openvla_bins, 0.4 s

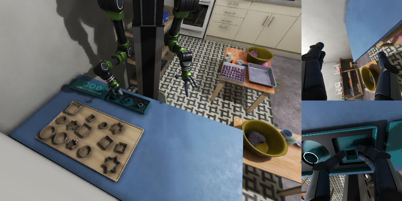R -255 -34 1043, -1 64 77, -91 -33 26, 26, tips 0 -22 145, 12 20 147, -12 21 147. L 267 -66 932, 16 92 -35, -7 36 93, 126, tips 0 75 145, 12 -74 147, -12 -74 147. Base. Camera 1612, 1 -64 -77

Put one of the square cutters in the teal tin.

128 128 128 128 128 128 73 128 119 129 128 137 129 128 137 129 128 128 128 128 128 128 255 128 128 128 128 128 128 128 128 128 128 128 128
